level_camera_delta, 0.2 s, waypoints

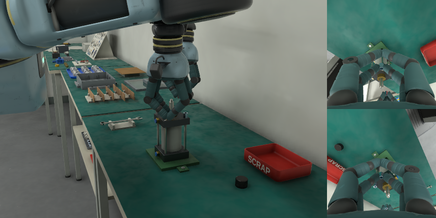R 10 209 657, 1 100 8, -96 -1 28, 0, tips 19 -7 127, 19 3 125, -19 9 130, -19 -10 130. L 47 210 841, -3 99 -17, 95 -3 -30, 0, tips 19 6 127, 19 -5 126, -19 -10 130, -19 10 130. Base. Camera 359, 0 29 96, 100 1 0

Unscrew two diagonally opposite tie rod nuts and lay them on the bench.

R510506476498566501500t500507497i500489494m500477487r500524487 L512506531508565495505t500507503i500491503m500502499r500498499 B500500500
